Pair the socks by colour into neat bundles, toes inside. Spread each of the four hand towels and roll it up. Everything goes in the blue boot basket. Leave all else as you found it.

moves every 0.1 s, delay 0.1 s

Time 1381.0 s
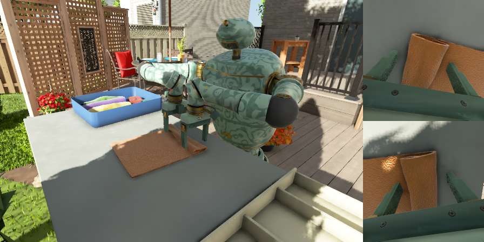C523 R495603467499600500577501564084e456547528 L514604432500600499418500443092e569550384

R502507502 L503507501
R504502502 L505502503500500500497
R505499503 L506499505
R504499503 L506499504500500500497
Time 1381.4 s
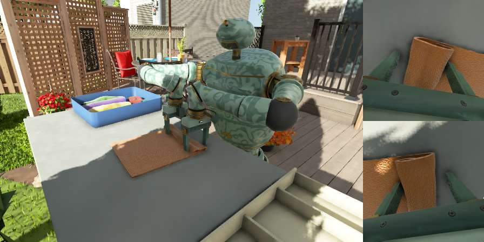C523 R496605468500600500577500564081e456548528 L516606433500600500418500443086e570551383

R504500503 L506499504
R504499503500500500497 L506499504500500500497
R504499503 L507499504
R504499502 L507500504500500500497
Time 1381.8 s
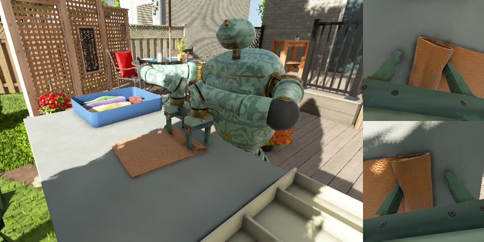C523 R498605469500600500577500564078e456549528 L518606435500600500418500443080e570551383

R505500502 L506500504
R504498502 L505498503499500501500
R500492500498500503500 L501491500498500504500
R496485498496500506488 L497485498496500506489
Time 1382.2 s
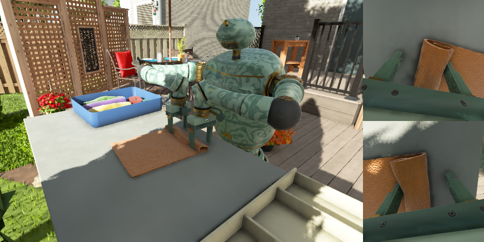C523 R499604470498600499577502564078e456548528 L520604436498600498418497443077e571550383

R497483501495500507500 L499483497495500507500
R499484505496500507478 L503485497496500507490
R499485506496500507500 L505486496496500506500
R499486505496500506500 L505486496496500506500
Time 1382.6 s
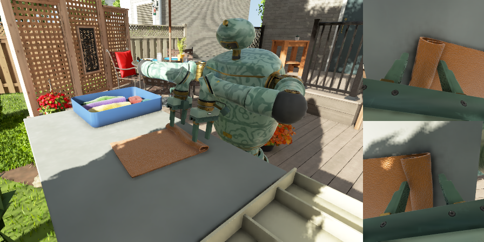C523 R498597471487599492576515563056e456542529 L520598434487599492419485444056e574544382

R500491504498500504500 L503491498
L502497500
R500500500
hold
